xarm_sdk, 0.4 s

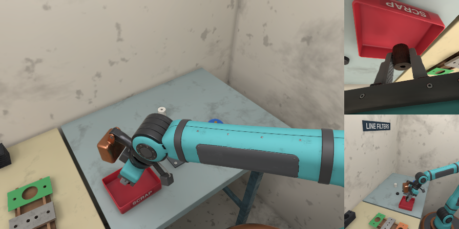R 466 185 69, 42 19 -89, -42 91 0, 29. Camera 65 360 674, 56 -49 -67, -68 -73 -3
arm.set_servo_cartesian([466.0, 185.2, 68.7, 179.8, 27.5, -155.5])
arm.set_gripper_position(224)

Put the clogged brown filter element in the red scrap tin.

arm.set_servo_cartesian([466.4, 185.0, 29.8, 179.8, 27.5, -155.5])
arm.set_gripper_position(187)
